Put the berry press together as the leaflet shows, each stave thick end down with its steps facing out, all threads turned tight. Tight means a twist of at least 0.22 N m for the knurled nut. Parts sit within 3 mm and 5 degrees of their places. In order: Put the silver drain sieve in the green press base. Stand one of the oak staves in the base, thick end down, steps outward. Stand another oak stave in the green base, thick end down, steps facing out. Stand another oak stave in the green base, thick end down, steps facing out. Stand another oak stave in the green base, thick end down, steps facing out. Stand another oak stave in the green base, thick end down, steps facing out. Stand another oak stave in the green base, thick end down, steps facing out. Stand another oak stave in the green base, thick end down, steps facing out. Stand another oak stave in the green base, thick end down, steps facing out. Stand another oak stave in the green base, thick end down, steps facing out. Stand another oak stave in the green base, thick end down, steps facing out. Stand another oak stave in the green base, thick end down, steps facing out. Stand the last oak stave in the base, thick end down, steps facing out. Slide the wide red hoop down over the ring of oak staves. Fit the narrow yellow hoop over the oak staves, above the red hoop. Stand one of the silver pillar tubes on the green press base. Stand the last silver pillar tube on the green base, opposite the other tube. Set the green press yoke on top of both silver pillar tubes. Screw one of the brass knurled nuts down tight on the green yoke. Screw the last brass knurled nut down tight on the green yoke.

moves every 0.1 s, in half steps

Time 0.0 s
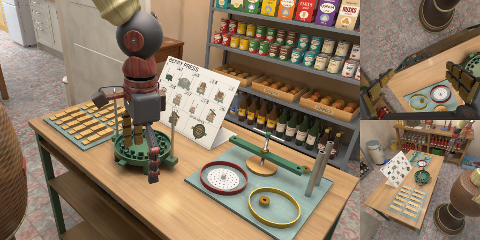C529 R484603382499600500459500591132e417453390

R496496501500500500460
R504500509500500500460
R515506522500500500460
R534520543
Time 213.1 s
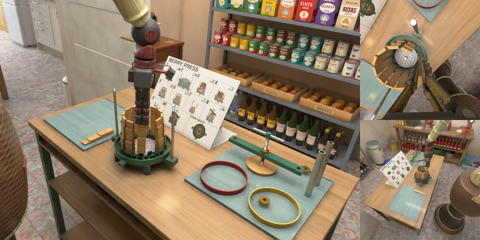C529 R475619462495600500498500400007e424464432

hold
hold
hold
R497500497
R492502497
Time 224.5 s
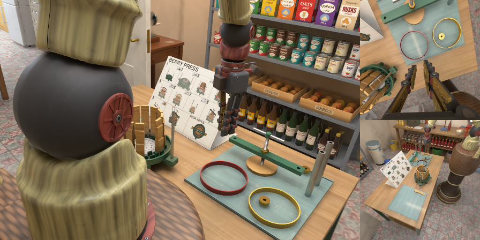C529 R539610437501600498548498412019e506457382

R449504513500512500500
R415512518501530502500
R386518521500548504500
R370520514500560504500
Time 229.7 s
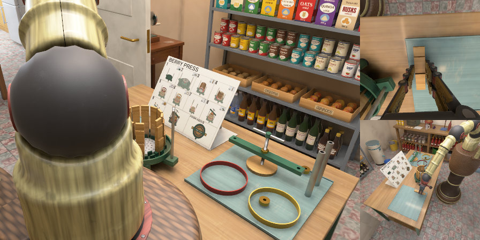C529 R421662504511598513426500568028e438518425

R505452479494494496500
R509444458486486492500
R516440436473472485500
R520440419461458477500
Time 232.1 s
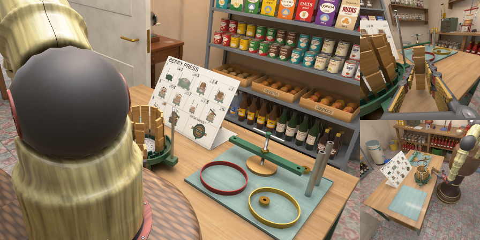C529 R475647438596517523523500403028e415529412

R506512498500498500500
hold
hold
hold
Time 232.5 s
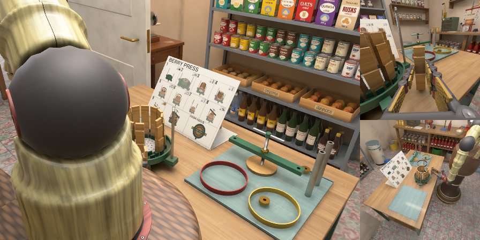C529 R475648438596518523523500403028e415531412

R501502497
R499504498
R499508498
R501510497
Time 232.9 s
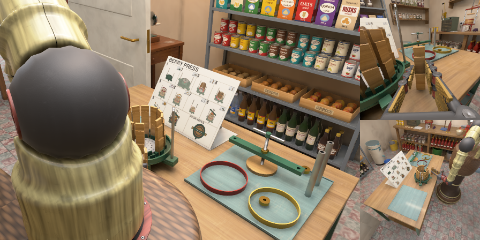C529 R475650438596517523523500403028e415533412

R501510497
R501506497500500500513
hold
hold
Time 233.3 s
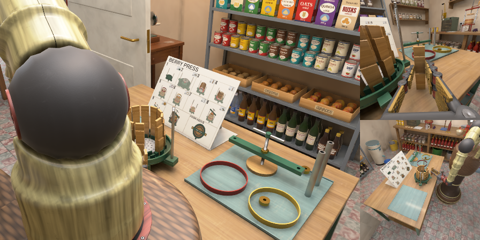C529 R475651438596517523523500403031e415535412

hold
hold
hold
R499496496
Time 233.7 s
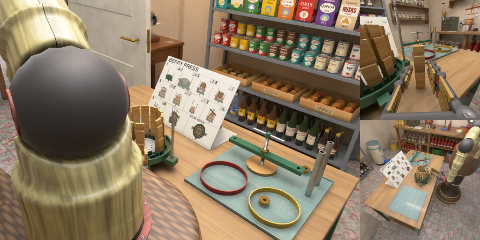C529 R475652438596517523523500403041e415535412

R487494494
R475490491501500502500
R463482487499508509500
R459474484497520519500
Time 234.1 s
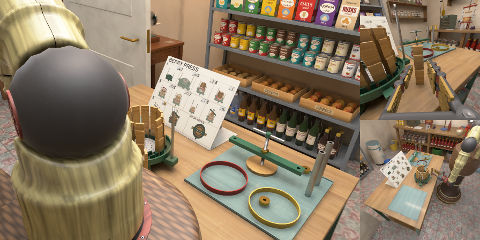C529 R469649436596522519519500402041e412532410

R468462485497540536500
R480452487500556549483
R490446491505564556500
R499448492510566558500
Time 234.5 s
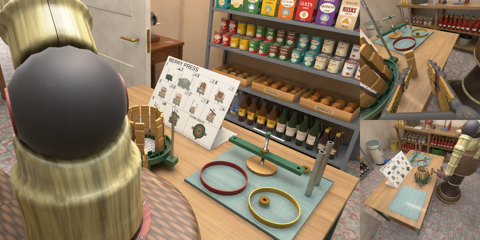C529 R464640434582555483479502402041e423506413

R506448498516566558500
R513450501522566556500
R521456505531566550500
R528460506535566546500
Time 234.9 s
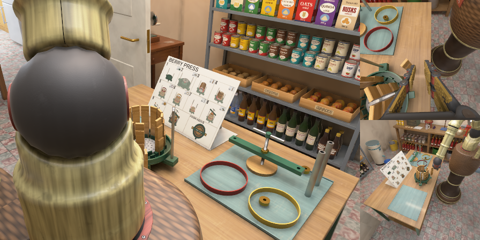C529 R468631435540585467435501424024e449480410

R536466510540566542500
R542474514544566536500
R546488514546562529500
R546498512545554521500
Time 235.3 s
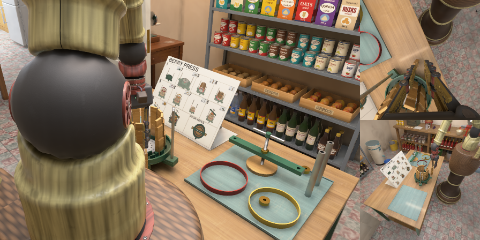C529 R477628438505599488407500463024e471465400

R534506510533538513500
R521510505517522506500
hold
R504500499502502499500
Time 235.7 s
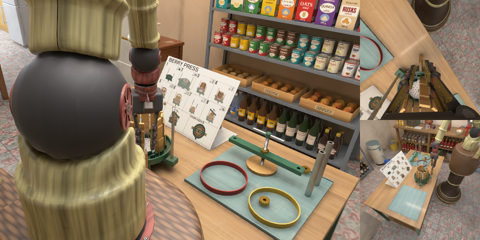C529 R480630439500600500403500476024e478464397

hold
hold
hold
hold
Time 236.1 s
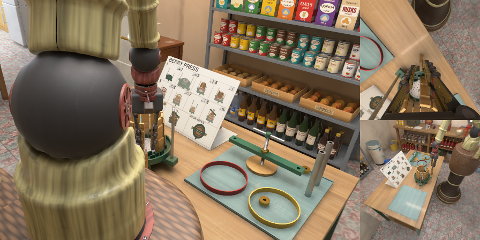C529 R481629439500600500403500476024e478463397

R497506499
R496516500
R496526500
R498530501
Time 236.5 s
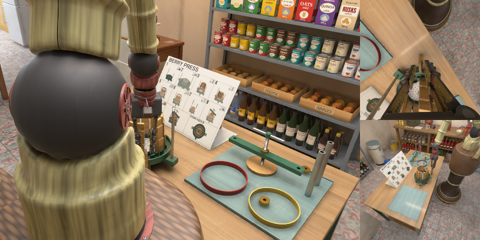C529 R480634440500600500403500476024e478466400

R499526498
R500516496503498501476
hold
R500498496500500500500
